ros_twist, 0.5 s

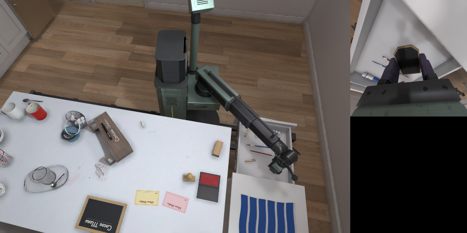R 466 -539 133, 0 0 -100, -75 -66 0, 49. Base. Camera -90 -958 1426, -5 51 -86, 100 5 -3

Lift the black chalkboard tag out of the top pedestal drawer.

twist: {linear: {x: -0.006, y: -0.046, z: 0.000}, angular: {x: -0.01, y: 0.01, z: 1.26}}
gripper: {position: 0.039}
cmd_vel: {linear: {x: 0.000, y: 0.000}, angular: {z: 0.000}}
